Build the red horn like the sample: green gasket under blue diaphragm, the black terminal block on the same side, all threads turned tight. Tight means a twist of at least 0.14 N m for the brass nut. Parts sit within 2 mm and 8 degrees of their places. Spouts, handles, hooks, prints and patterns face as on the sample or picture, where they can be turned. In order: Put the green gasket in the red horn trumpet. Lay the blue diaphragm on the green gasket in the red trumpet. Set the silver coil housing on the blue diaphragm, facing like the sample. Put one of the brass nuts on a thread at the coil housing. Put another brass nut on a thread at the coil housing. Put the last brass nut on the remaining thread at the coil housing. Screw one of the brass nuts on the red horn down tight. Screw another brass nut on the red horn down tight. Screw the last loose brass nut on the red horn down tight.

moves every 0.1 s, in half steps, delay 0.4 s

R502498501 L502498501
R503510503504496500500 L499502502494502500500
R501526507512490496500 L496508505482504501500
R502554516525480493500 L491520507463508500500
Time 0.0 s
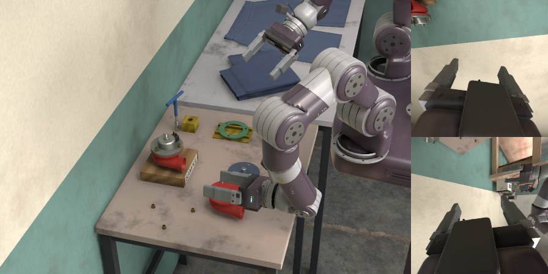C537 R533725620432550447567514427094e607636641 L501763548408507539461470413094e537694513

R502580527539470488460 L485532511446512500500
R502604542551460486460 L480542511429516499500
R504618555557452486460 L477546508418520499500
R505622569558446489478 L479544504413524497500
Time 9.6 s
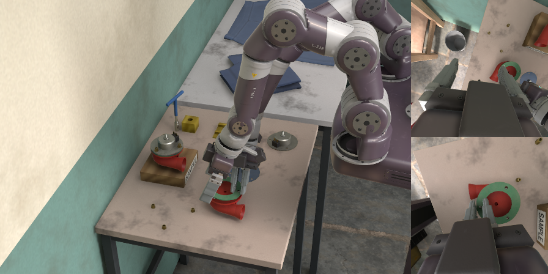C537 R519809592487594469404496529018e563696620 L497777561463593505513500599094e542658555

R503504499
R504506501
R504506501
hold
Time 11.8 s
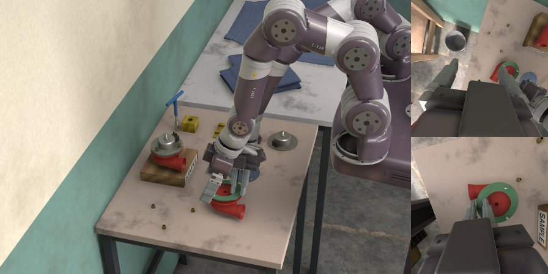C537 R519810592486594469405496529018e563697620 L497777561463593505513500599094e542658555

hold
R501498503
hold
R497498501
R501498498
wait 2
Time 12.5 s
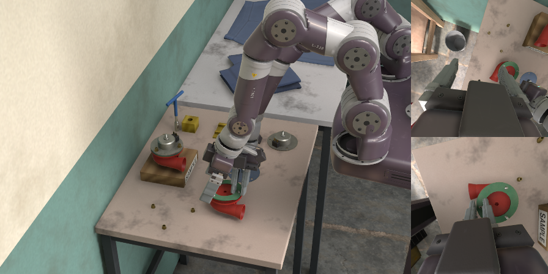C537 R519810592486594469404496529018e563697620 L497777561463593505513500599094e542658555

R504498501
hold
hold
hold
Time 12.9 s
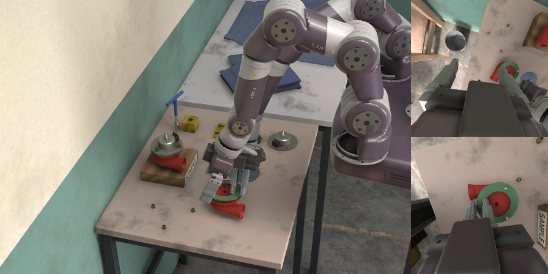C537 R519810592486594469405496529018e563697620 L497777561463593505513500599094e542658555

R502494501
R502488501
R502484501
R502484501
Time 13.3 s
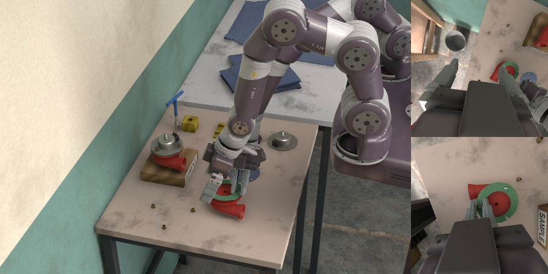C537 R519810592486594469405496529018e563697620 L497777561463593505513500599094e542658555

R504486501
R504488501
R502492501
hold
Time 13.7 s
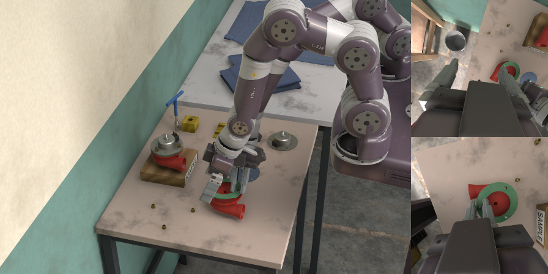C537 R519808592486594469405496530018e564696620 L497777561463593505513500599094e542658555

hold
R504484501
R504470501498500499500
R504464501
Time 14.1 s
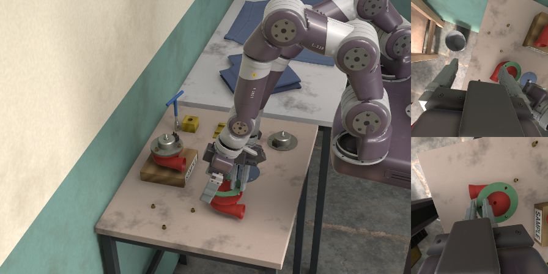C537 R519806592486594469405496529018e564694620 L497777561463593505513500599094e542658555

R504468501
R502478501
hold
R502498501
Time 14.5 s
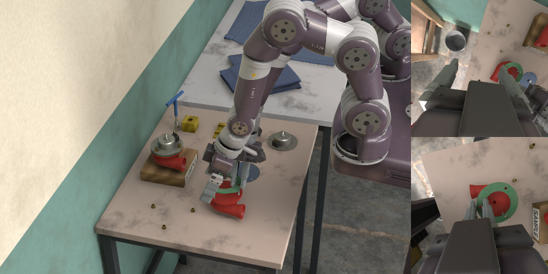C537 R519802592487594469405496529018e565691620 L497777561463593505513500599094e542658555

hold
hold
hold
R504518501511500504500
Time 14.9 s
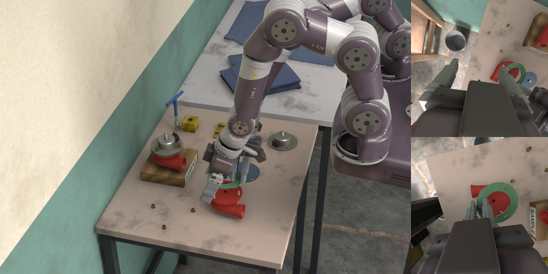C537 R519799592487594469404497529018e565688620 L497777561463593505513500599094e542658555

R504536501520500508500
R504542500517500507500
R503532499
R502518501501500503500
hold
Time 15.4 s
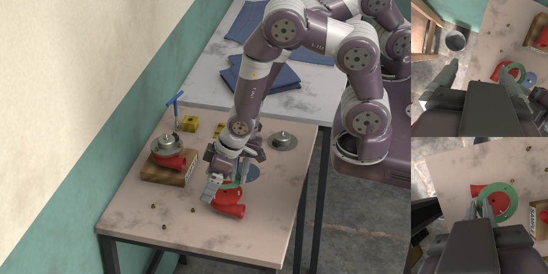C537 R519800592486595471405495529018e565688620 L497777561463593505513500599094e542658555

hold
R504498501
hold
hold
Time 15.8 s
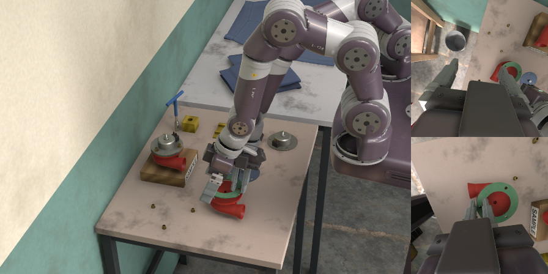C537 R519808592483596478405490529018e564693616 L497777561463593505513500599094e542658555

hold
R504502501
R504506501501500498500
R502506501
R503504499
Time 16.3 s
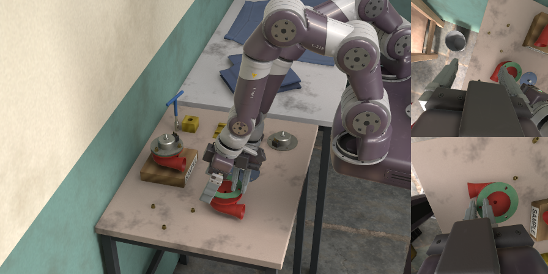C537 R519808592483596478405490529018e564693616 L497777561463593505513500599094e542658555

R504502501
R505500504
R502498505
R499500504
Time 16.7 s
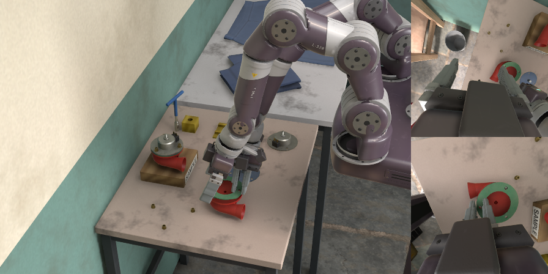C537 R519809592484596478405490528018e563693616 L497777561463593505513500599094e542658555

R498502499
hold
R503500497
R507500499
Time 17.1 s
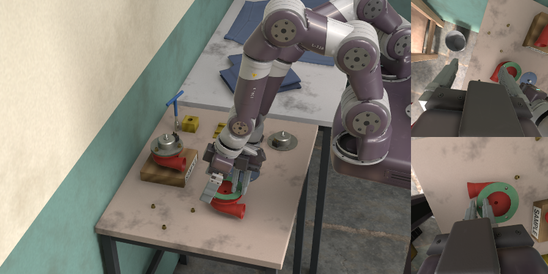C537 R519809593484596478405490528018e563694616 L497777561463593505513500599094e542658555

R506504500
R503506503
hold
R501500503
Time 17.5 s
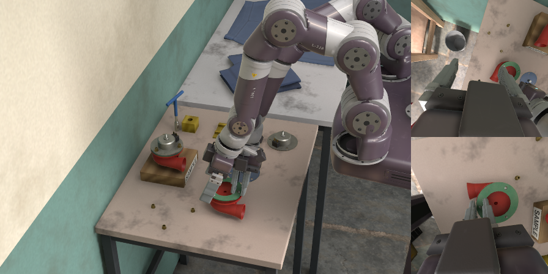C537 R519810592484596478405490529018e563695616 L497777561463593505513500599094e542658555

hold
hold
R502502501
R502506501500500500512
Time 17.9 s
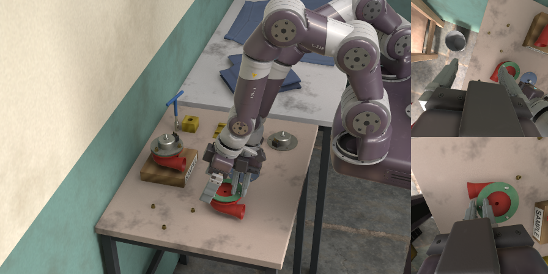C537 R519811592484596478405490529018e563696616 L497777561463593505513500599094e542658555

hold
R504502501
hold
hold
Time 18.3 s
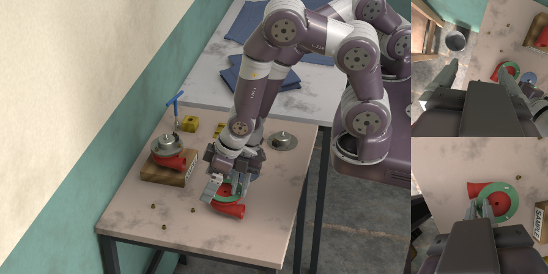C537 R519811592484596478405490529018e563696616 L497777561463593505513500599094e542658555

hold
R502482501
R503466503500504500540
R510452519498522495540
R520452536497542490537
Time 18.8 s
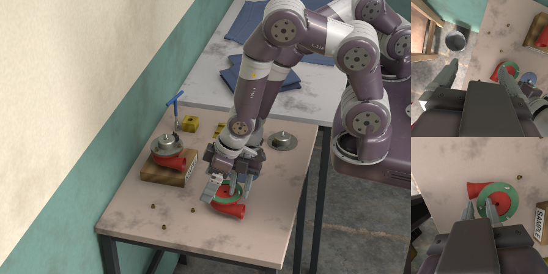C537 R519812592484596478405490529030e563697616 L497777561463593505513500599094e542658555

R526466554495562485500
R533488563497576481500
R535502568497582480500
R535504568497582480500
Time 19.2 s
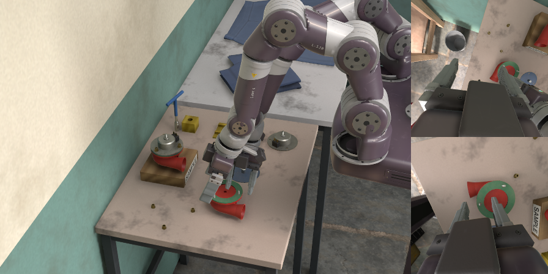C537 R520807594484596479406492534069e564691617 L497777561463593505513500599094e542658555

R535504568497582481500
R535504568499580482500
R535504568499582482500
R536504566500582485500 L503498503497500501460
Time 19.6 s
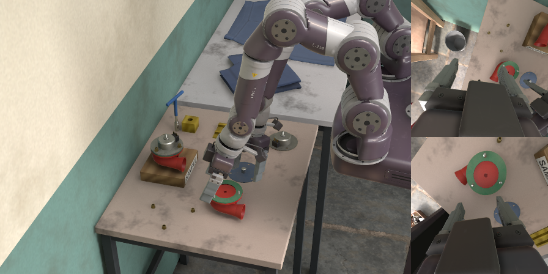C537 R526803605486598484434503575076e563683622 L497777561463593505514500599094e542658555

R536504566500582485500 L508498516497506503460
R535502568501582487500 L516498535493512506460
R535502568501582487500 L527496567488522513481
R536502566502582490500 L537496595484534517500
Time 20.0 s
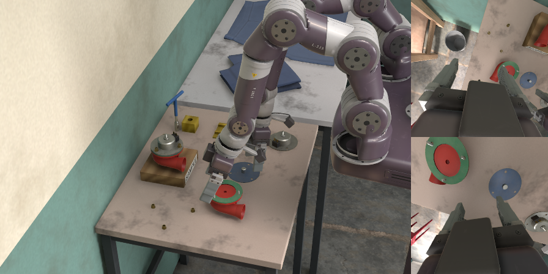C537 R532803619491599489488510599076e560680628 L497777561463593505514500599094e542658555

R536504566501580492500 L545496613485540522500
R534502565500580494500 L546496620487544521500
R534502565502582494500 L550496626493546519500
R535502564502582494500 L552502627496548511500
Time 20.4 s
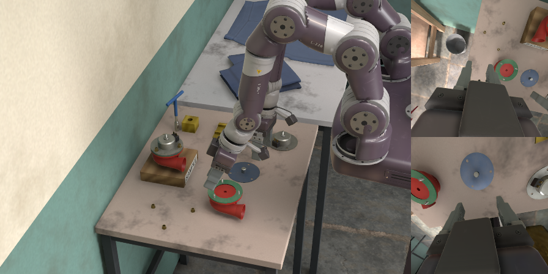C537 R539804633495600493546508588076e558679637 L500777568459591504522505597036e543658561

R533502563502582494500 L553518625500548500500
R532502565501582496500 L551538620500546489500
R532504565503580497500 L550564606501542481500
R531502562503578497500 L545586592502538475500
